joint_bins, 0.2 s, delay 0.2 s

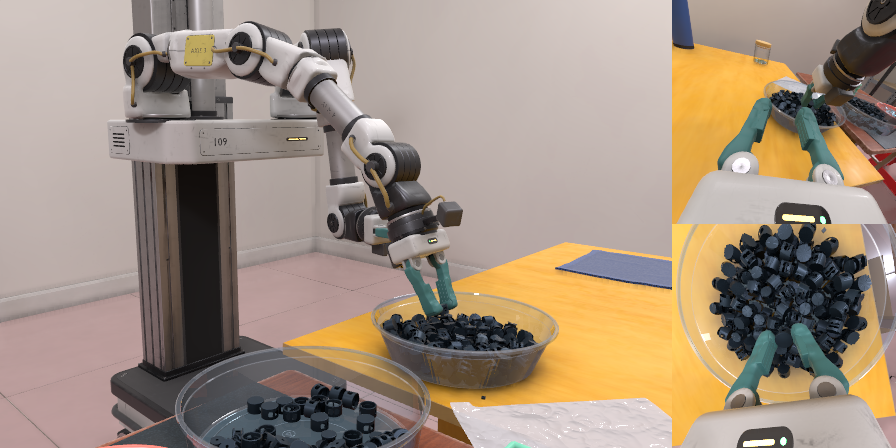R joints -7 83 -8 45 7 25 5, 690 -153 67, 46 -3 -89, -6 -100 0, 16. L joints -33 79 -6 94 17 -84 3, 556 -28 121, 97 -25 3, -25 -97 0, 26. Torso joints 507. Camera 1110 -785 305, -68 71 -18, 72 69 0

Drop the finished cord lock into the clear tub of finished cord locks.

128 128 128 128 128 128 128 0 128 128 128 128 128 128 128 94 128
